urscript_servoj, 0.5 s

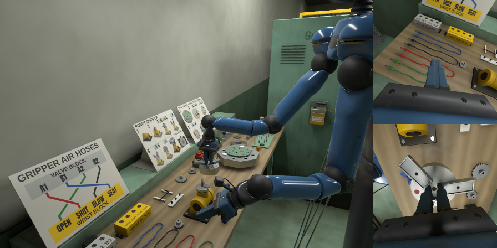R joints -14 31 69 0 -100 112, 603 -85 961, 0 0 -100, 99 -13 0, 14. L joints 33 -4 107 29 -56 144, 541 405 999, 82 5 -57, 5 -100 0, 0. Torso joints 793. Base. Camera 388 1110 1542, 26 -92 -29, -97 -26 -3
servoj([-0.2477, 0.5413, 1.2097, -0.0045, -1.7516, 1.9482]) # right
rq_move(218) # right
servoj([0.5752, -0.0699, 1.8684, 0.5144, -0.9718, 2.5122]) # left
rq_move(255) # left
set_torso([0.793])
set_base([0.000, 0.000, 0.0000])

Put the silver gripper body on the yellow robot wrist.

servoj([-0.4063, 0.6697, 1.2045, -0.0020, -1.8729, 2.1542]) # right
rq_move(187) # right
servoj([0.5774, -0.0726, 1.8707, 0.5175, -0.9719, 2.5091]) # left
set_base([0.000, 0.000, -0.0002])
